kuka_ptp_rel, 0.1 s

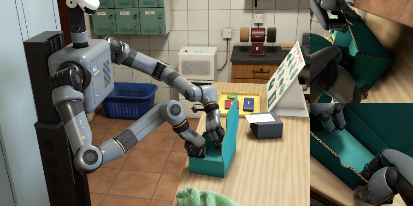R joints 20 33 -37 117 16 -90 51, 526 -130 875, -13 0 -99, 99 -4 -13, 0, tips 16 38 123, 24 52 125, 6 51 122, -14 43 57. L joints 43 41 -54 98 65 -44 -51, 616 19 867, 49 -6 -87, 8 100 -2, 12, tips 13 -33 122, 25 -61 123, 6 -62 122, -14 -42 56. Torso joints 658. Base. Camera 747 -1455 1688, -24 89 -39, 97 24 -5

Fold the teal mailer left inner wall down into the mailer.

R: GRIP(0.6)
L: PTP_REL {A1 0.13, A2 0.03, A3 0.07, A4 0.20, A5 -0.07, A6 -0.19, A7 0.26}
L: GRIP(29.4)
L: SET_thumb({thumb_x 1.1, thumb_y 0.6, thumb_z 0.6})
L: SET_index({index_x 0.1, index_y -1.2, index_z 0.6})
L: SET_middle({middle_x 0.0, middle_y -1.1, middle_z 0.6})
L: SET_ring({ring_x 0.0, ring_y 0.1, ring_z 3.1})
